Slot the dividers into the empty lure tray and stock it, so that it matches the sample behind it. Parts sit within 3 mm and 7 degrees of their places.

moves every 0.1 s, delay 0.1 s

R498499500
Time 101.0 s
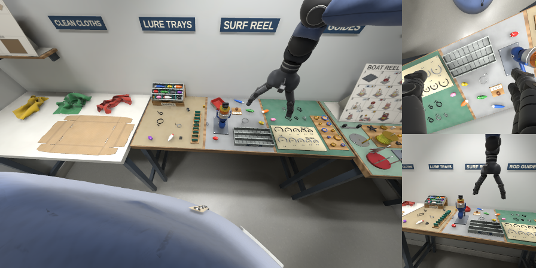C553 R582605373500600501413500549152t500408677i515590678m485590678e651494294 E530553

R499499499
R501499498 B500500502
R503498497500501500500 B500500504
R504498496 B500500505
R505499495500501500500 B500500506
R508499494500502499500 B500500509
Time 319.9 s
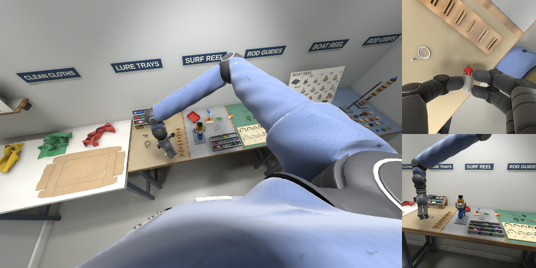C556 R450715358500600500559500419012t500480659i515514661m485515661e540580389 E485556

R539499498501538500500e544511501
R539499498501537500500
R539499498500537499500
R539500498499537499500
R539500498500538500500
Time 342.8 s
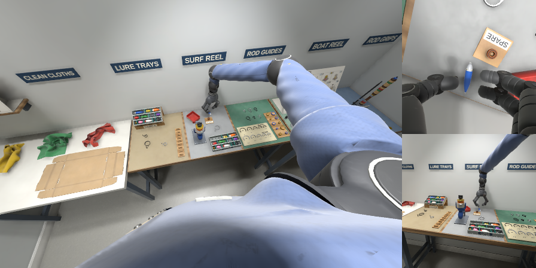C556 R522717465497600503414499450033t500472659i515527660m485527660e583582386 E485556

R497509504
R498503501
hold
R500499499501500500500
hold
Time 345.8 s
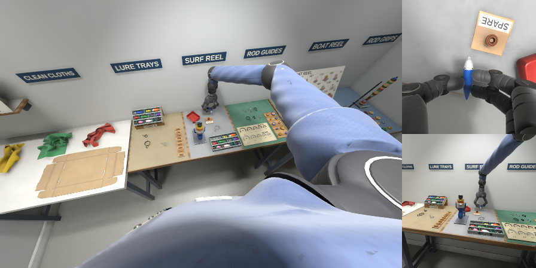C556 R524718466498600505404499473010t500481659i515514660m485514660e588585384 E485556

R519506485497533499500
R515515488497532499500
R508520492498525499500
R503520496499516500500
R500515498499507500500
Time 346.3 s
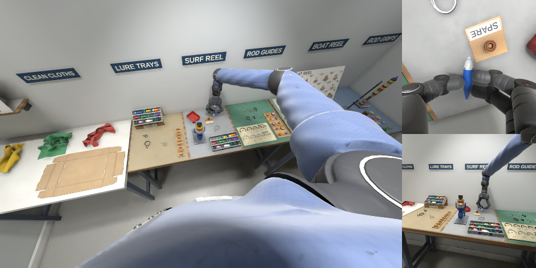C556 R532725460500600500403500526010t500481659i515514660m485514660e591593381 E485556

R499509499500502500500
R499505498
R500503498
R500500499
hold
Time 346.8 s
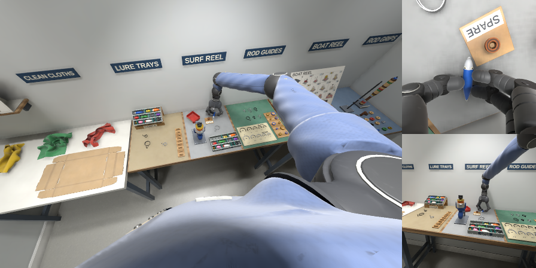C556 R532729460500600500405500530010t500481659i515514660m485514660e589595381 E485556

hold
Rt500506497i500495498m500495498
Rt500502499i500498499m500498499
Rt500499500i500501500m500501500
Rt500498500i500502500m500502500
Rt500496500i500504500m500504500
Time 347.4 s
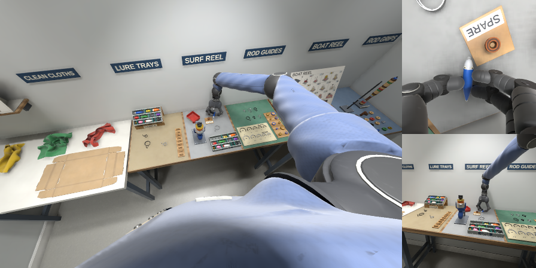C556 R532730460500600500405500530011t500480659i515514660m485514660e589596381 E485556

Rt500495500i500505500m500505500
Rt500491500i500512500m500512500
Rt500494500i500510500m500510500
hold
hold
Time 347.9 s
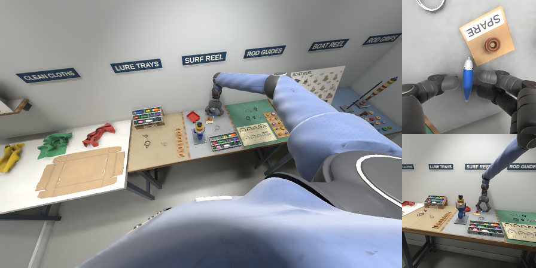C556 R532730460500600500405500530031t500472659i515526660m485526660e589596381 E485556

hold
hold
R499496499
R500486499
R500477498500498500500
R499478498500485500500
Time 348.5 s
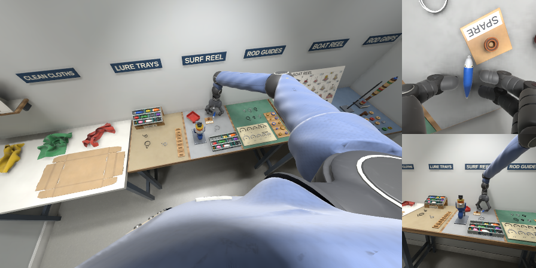C556 R532725460500600500404500529033t500471659i515527660m485527660e592593381 E485556

R499485498500471500500e497484506
R499489498500465500500
R499489498500464500500
R499489497500465500500
R500489496500464500500
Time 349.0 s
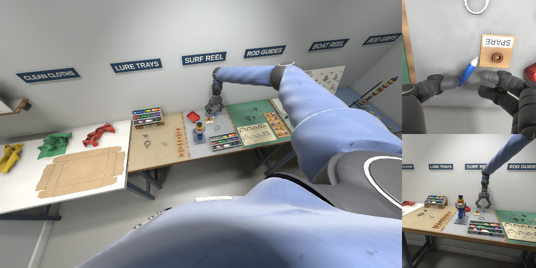C556 R532718459500600500405500468033t500471659i515527660m485527660e593584384 E485556

R499490494500464500500
R498491494500464500500e496485504
R498492492500465500500
R498493492500465500500
R498496491500464500500
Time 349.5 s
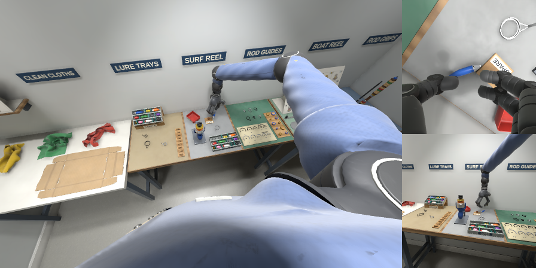C556 R531715456500600500447500415033t500471659i515527660m485527660e594575385 E485556

R497497490500464500500
R497498490500464500500
R498497491500464500500e492488505
R500498496500465500500e490489505
R501498501500464501500e489489505
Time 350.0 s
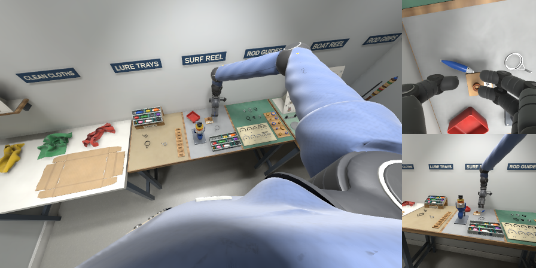C556 R531715453500600500513500401033t500471659i515527660m485527660e593568387 E485556

R502499505500464501500
R502498507500465500500
R502500507500465500500
R502502507500464500500e488505502
R502504505500464500500e490509501
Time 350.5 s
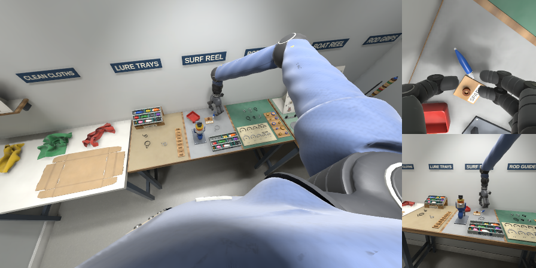C556 R532716457500600500573500432033t500471659i515527660m485527660e587563389 E485556

R501507502500466500500e492513500
R500508501501473500500e494515500
R499510499500481500500e493517499
R499507499500490500500e494515499
R499502499e498511498
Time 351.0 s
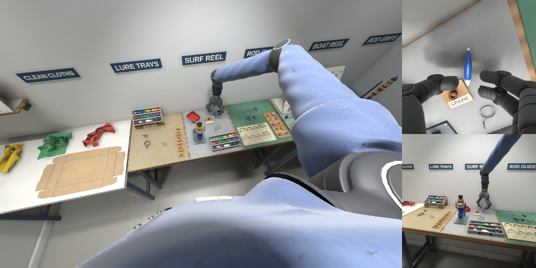C556 R532721458500600499595500470033t500471659i515527660m485527660e585569388 E485556

R500500499e499509498
R500499499500500500500
hold
hold
R499507501t500506500i500496500m500496500
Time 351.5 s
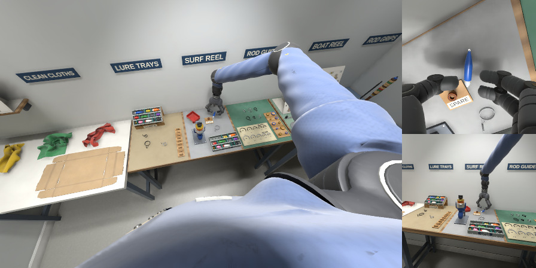C556 R532721458500600499595500470033t500471659i515527660m485527660e586570388 E485556

R499516502t500507500i500495500m500495500
R499518502i500495500m500495500
R500514501501500500500i500495500m500495500
R499508499t500502500i500495500m500495500
R499503499t500502500i500495500m500495500
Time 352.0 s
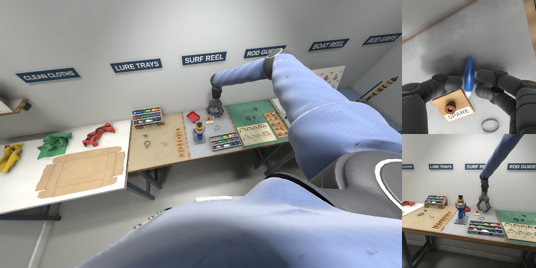C556 R532729459500600499595500470019t500478659i515520660m485520660e582576388 E485556

Rt500503500i500495500m500495500
Rt500503500i500495500m500495500
Rt500504500i500495500m500495500
Rt500501500i500495500m500495500
Rt500501499i500499499m500499499
Rt500502497i500498498m500498498
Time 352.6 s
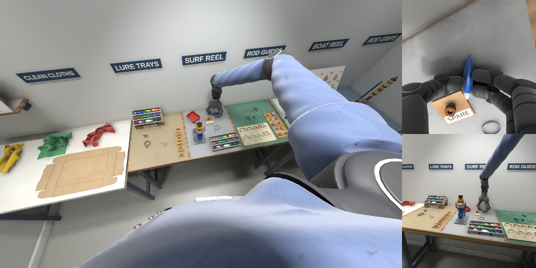C556 R532730460500600500595500470011t500481660i515514661m485515661e582576388 E485556

hold
Rt500504498i500497499m500497499
R500497498t500505498
R500495498i500496499m500496499
R500493499t500506498
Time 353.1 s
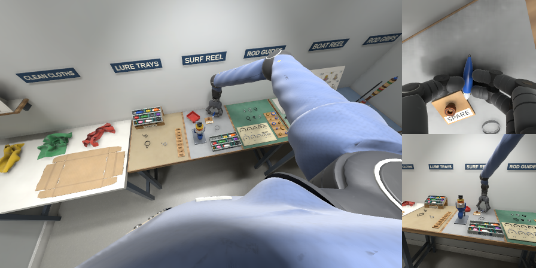C556 R532729459500600500595500470010t500481658i515514660m485514660e582576388 E485556

R499491499
R499485499i500494497m500495497
R499479498t500507496m500494497
R500474490500505500500
R501474478500512500500
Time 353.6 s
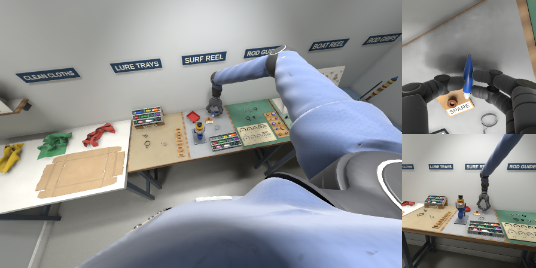C556 R532722459500600500595500469010t500481659i515514661m485514660e587570388 E485556

R500479462500518500500t500508496i500493497m500493497
R499486449500523500500
R499492441500527500500
R499496438500528500500e533505487
R499499438500527500500
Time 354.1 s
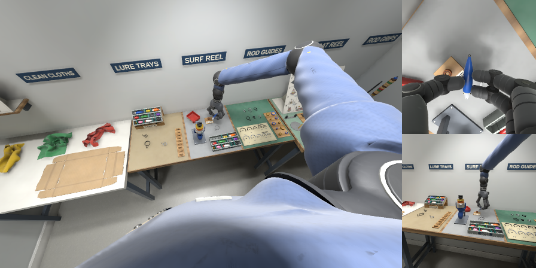C556 R532714435500600502575501434010t500481659i515514661m485514661e608568382 E485556

R498500440499527500500
R498501442499526500500
R499503446500524500500
R499505455500520501500e514510491
R499508464499516501500e509511493
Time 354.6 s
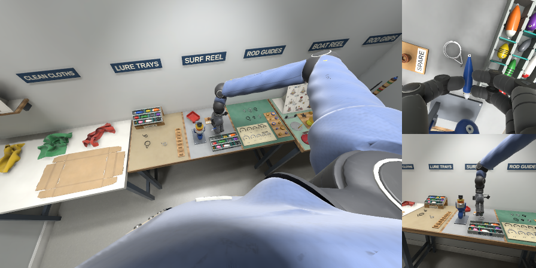C556 R532715404500600503536503407010t500481659i515514661m485514661e620573376 E485556

R499511477499511500500e503512496
R499513487499507500500
R499509494
R499504497
hold
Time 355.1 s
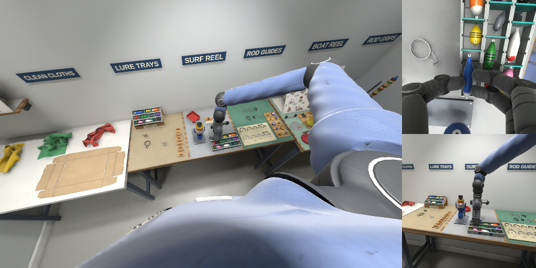C556 R531721396500600502521502402010t500481659i515514661m485514661e620578374 E485556

hold
hold
R499501498499499500500
R499504497498499500500
R499505497
R499505498
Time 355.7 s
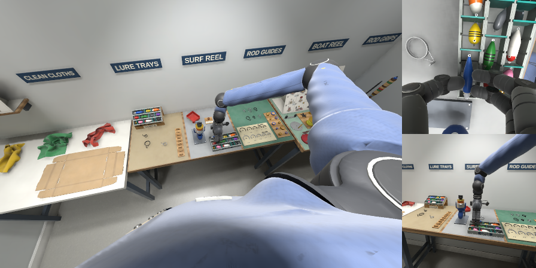C556 R531723395500600500522500403010t500481659i515514661m485514661e620579375 E485556

R499503499
R499501499
hold
hold
hold
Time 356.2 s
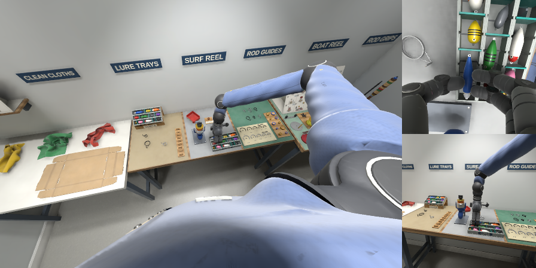C556 R531725395500600500522500403010t500481659i515514661m485514661e619580375 E485556

Rt500504497i500496498m500497498
R500499499t500500499i500499500m500499500
Rt500498500i500502500m500502500
R499499499t500497500i500503500m500503500
R499499499t500495500i500505500m500505500
R499498499t500492500i500510500m500509500
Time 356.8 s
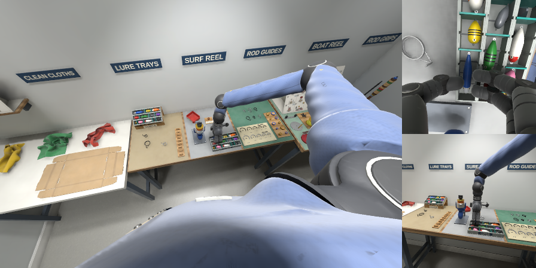C556 R531725395500600500522500403015t500479659i515516661m485516661e619580375 E485556

R500493499t500483500i500518499m500516499
R500487499t500485501i500518499m500515500
R499481499t500492501i500511500
R499479499i500504500m500505500
R499486499t500502500
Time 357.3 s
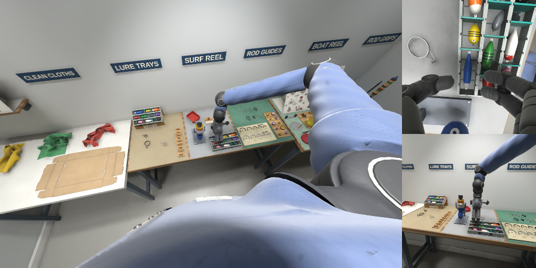C556 R531718395499600500522501403047t500464660i515534660m485533660e621576374 E485556

Rt500501499
Rt500501499
hold
R500496499t500498503i500504506m500505506
R500488498t500493511i500508516m500509516
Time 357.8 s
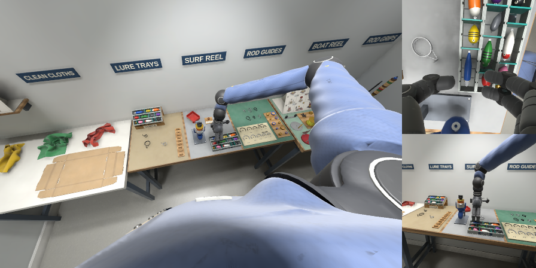C556 R531717395500600500522500403047t500465659i515535661m485534661e621576374 E485556

R500478498t500481517i500519517m500519517e503486501
R504470496t500476513i500524511m500524511e507482499
R509467493t500473507i500527504m500527504
R519472487t500470502i500529501m500529501
R527480482500500499500t500470500i500524501m500524501
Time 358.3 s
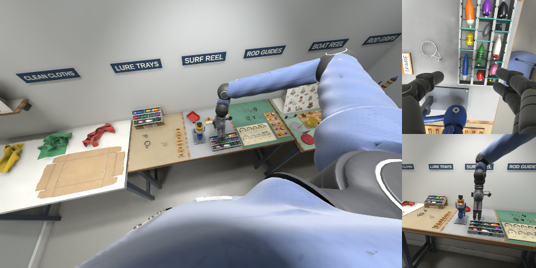C556 R536703392499600501522501403115t500431677i515569678m485569678e629567372 E485556

R529488481t500477499i500521500m500521500
R524494484500501500500t500486499i500513499m500513499
R519498487t500495500
R514499490i500502500
R508499493m500501500
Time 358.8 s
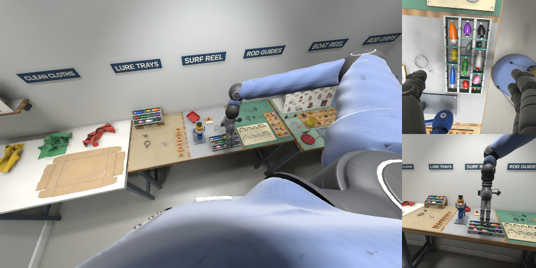C556 R548700385499600501521501402152t500408677i515590678m485590678e641565364 E485556

R503499496
hold
hold
hold
R504503492
R508508484
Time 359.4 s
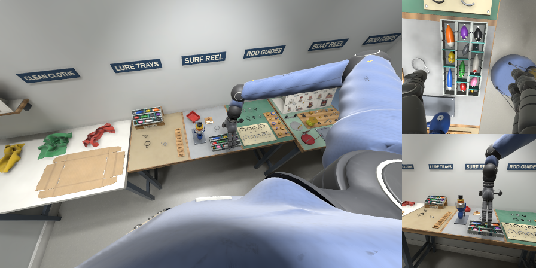C556 R549700384500600501522501402152t500408677i515591678m485591678e643565362 E485556

R512513479498500499500e507506493
R513514478494500499500e503505496
R512514478492500498500
R511513481493500498500
R509510484495500499500
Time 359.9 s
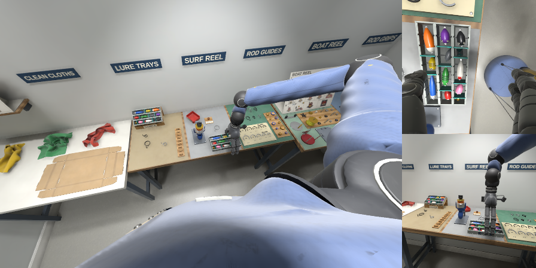C556 R556708373502600492521492403152t500408677i515591678m485591678e645569360 E485556

R507507487497500500500
R504503491498500500500
R502501495
hold
hold
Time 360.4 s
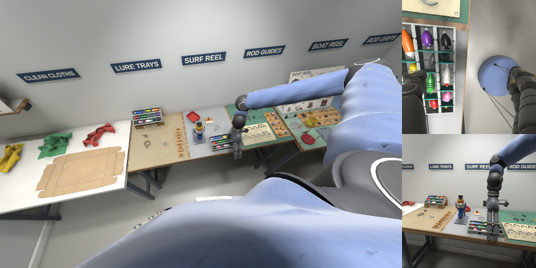C556 R559711368502599488521488403152t500408677i515591678m485591678e646570359 E485556

hold
R501500499
R503502498
R504503498
R503503499
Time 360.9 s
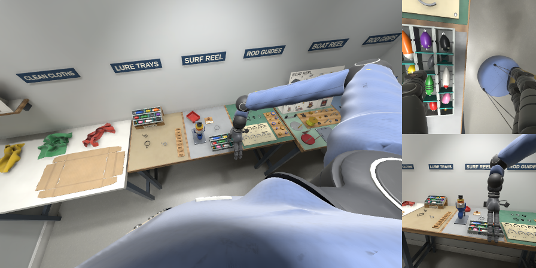C556 R560713368502599488521487403152t500408677i515591678m485591678e647570358 E485556

R503502499501500499500
R503502499
R503502499
R503502499
R503502499
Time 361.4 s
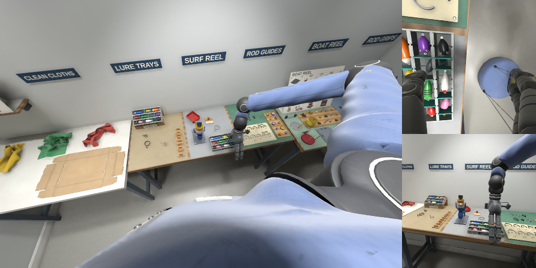C556 R562715368503599488521488403152t500408677i515591678m485591678e647571358 E485556

R503503499
R503503499
R503503499500501499500
R502505498
R500508498500500500500
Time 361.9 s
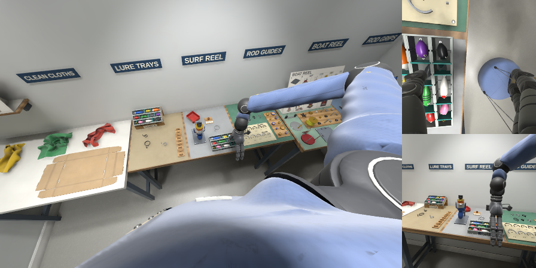C556 R564717368504599488520488403152t500408677i515591678m485591678e647572357 E485556

R499507499
R499504499
hold
hold
R500499501
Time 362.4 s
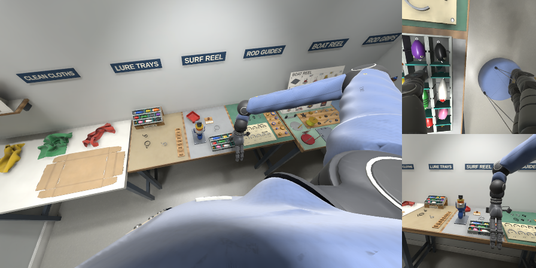C556 R564720368503599488521488403152t500408677i515591678m485591678e647574357 E485556

R500499502
R500499502t500501500e499496502
R500499502e498498502
R499498503
R500499501
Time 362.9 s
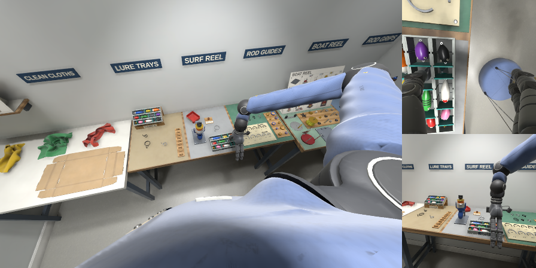C556 R564720370503599488521488403152t500408677i515591678m485591678e646573358 E485556

R500499502
R500499502
R499498501
R499497499t500499500
R499495498
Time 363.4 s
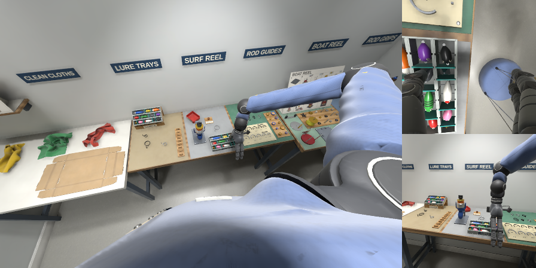C556 R565720371503599488521488403152t500408677i515591678m485591678e646573358 E485556

R498491497
R490483494
R483477491
R486481493
R492490496
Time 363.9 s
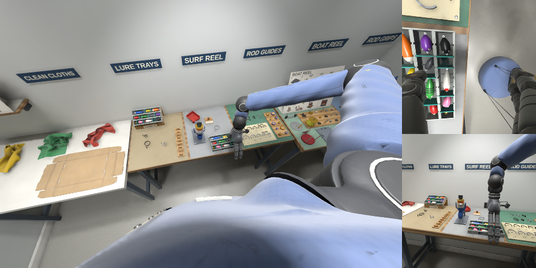C556 R560712369503599489521488403152t500407677i515591678m485591678e646570359 E485556

R497496498
hold
hold
hold
R490498508
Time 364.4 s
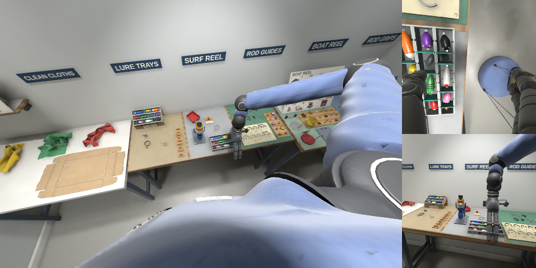C556 R559711368503599488521488403152t500407677i515591678m485591678e645570359 E485556

R482498516e483499514
R480498518500499500500
R484498516
R490498510
R495498504
